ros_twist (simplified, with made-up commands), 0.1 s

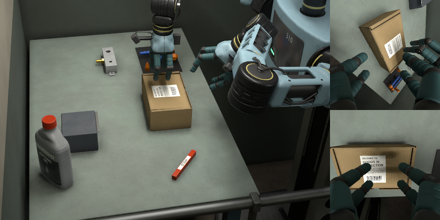R 443 -141 130, 4 0 -100, -8 -100 0, 47, tips 19 -32 131, 19 31 131, -19 32 131, -19 -31 131. L 328 -53 158, 56 -31 -77, 67 -37 64, 60, tips 19 38 131, 19 -38 131, -19 -38 131, -19 38 131. Base. Camera 761 1170 1001, -20 -77 -60, -97 23 2

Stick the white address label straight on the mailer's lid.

right_twist: {linear: {x: 0.002, y: -0.078, z: 0.087}, angular: {x: 0.00, y: 0.00, z: 0.00}}
right_gripper: {position: 0.050}
right_thumb: {thumb_x: 0.000, thumb_y: 0.000, thumb_z: 0.000}
right_index: {index_x: 0.000, index_y: 0.000, index_z: 0.000}
right_middle: {middle_x: 0.000, middle_y: 0.000, middle_z: 0.000}
right_ring: {ring_x: 0.000, ring_y: 0.000, ring_z: 0.000}
left_twist: {linear: {x: 0.000, y: 0.000, z: 0.000}, angular: {x: 0.00, y: 0.00, z: 0.00}}
left_gripper: {position: 0.060}
left_thumb: {thumb_x: 0.000, thumb_y: 0.000, thumb_z: 0.000}
left_index: {index_x: 0.000, index_y: 0.000, index_z: 0.000}
left_middle: {middle_x: 0.000, middle_y: 0.000, middle_z: 0.000}
left_ring: {ring_x: 0.000, ring_y: 0.000, ring_z: 0.000}
cmd_vel: {linear: {x: 0.000, y: 0.000}, angular: {z: 0.00}}
